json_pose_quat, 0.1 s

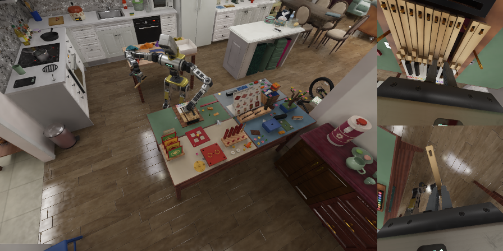R 362 -256 271, 0 0 -100, 0 -100 0, 8. L 386 359 80, -23 -29 -93, 76 -64 1, 16. Base. Camera 1457 843 1407, -55 -24 -80, -43 90 3
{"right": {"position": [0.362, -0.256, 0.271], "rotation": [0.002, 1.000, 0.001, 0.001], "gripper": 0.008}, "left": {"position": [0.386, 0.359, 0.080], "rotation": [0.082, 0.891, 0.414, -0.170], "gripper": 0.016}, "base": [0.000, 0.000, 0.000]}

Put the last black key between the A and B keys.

{"right": {"position": [0.384, -0.229, 0.252], "rotation": [0.002, 1.000, 0.005, 0.000], "gripper": 0.000}, "left": {"position": [0.384, 0.353, 0.121], "rotation": [0.080, 0.904, 0.390, -0.158]}}
